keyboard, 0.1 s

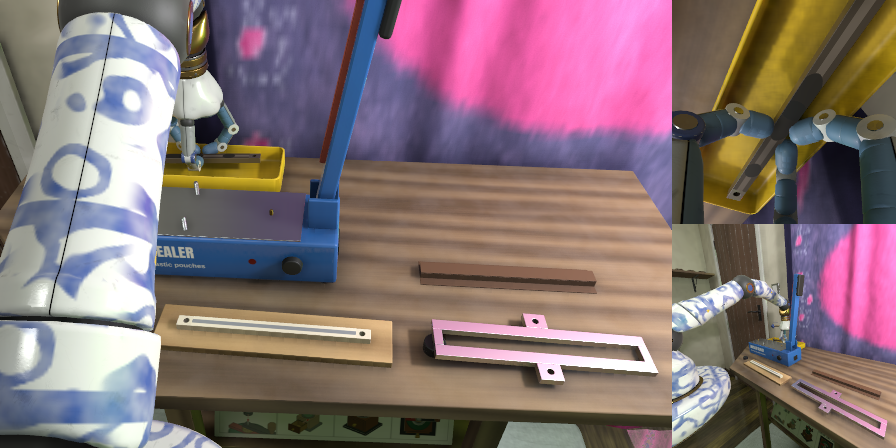R -193 503 739, 1 100 1, 1 -1 100, 13, tips 0 -18 132, 9 8 130, -10 8 130. Base. Camera 527, 2 65 76, 100 -3 0

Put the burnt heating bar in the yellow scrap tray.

> f3 w1 x13
